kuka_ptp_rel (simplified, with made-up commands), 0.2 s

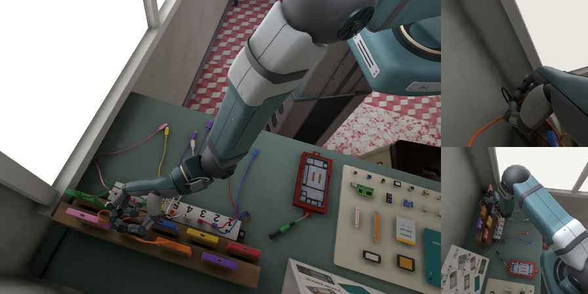R joints 73 73 95 -65 77, 292 -632 1020, 78 -54 -32, -56 -83 4, 1, tips 18 35 106, 18 57 108, 6 45 64. Torso joints 863. Base. Camera 414 -503 1599, -43 15 -89, 18 98 7

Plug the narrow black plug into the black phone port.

PTP_REL {A1 0.00, A2 0.19, A3 -0.17, A4 -0.02, A5 0.00}
GRIP(0.0)
